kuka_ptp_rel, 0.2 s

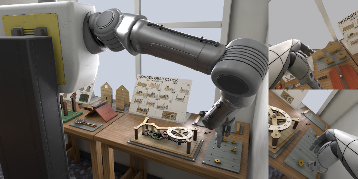R joints -40 74 -11 109 18 -18 57, 329 -602 112, 0 1 -100, 99 -12 0, 33, tips 15 26 134, 26 75 135, 7 75 135, -11 44 71. L joints 79 66 -88 122 47 -65 87, 649 201 370, 0 0 -100, -100 0 0, 104, tips 9 10 133, 25 -112 135, 6 -113 135, -11 -113 131. Torso joints 912. Base. Camera -565 -525 607, 90 32 -29, 33 -94 -2

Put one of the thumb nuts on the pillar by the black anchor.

R: PTP_REL {A1 1.95, A2 -3.01, A3 -1.13, A4 -1.88, A5 -0.99, A6 -1.21, A7 -0.32}
L: PTP_REL {A1 -0.03, A2 0.05, A3 0.00, A4 0.04, A5 -0.04, A6 0.03, A7 0.01}
